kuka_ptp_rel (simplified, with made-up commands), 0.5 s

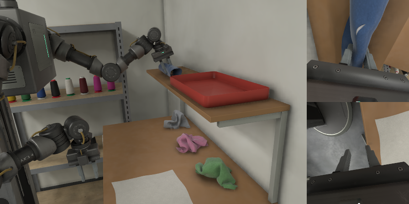R joints -16 21 -37 128 20 -100 -67, 252 -194 87, 7 0 -100, 100 -1 7, 39. L joints 54 -5 6 77 -20 -113 -77, 712 223 392, 33 -1 -94, -94 6 -33, 27. Torso joints 944. Base. Camera 358 -959 592, 20 93 -30, 97 -23 -7

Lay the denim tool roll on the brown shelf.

L: PTP_REL {A1 -0.47, A2 -0.07, A3 0.01, A4 0.56, A5 -0.07, A6 -0.10, A7 0.01}
L: GRIP(23.3)
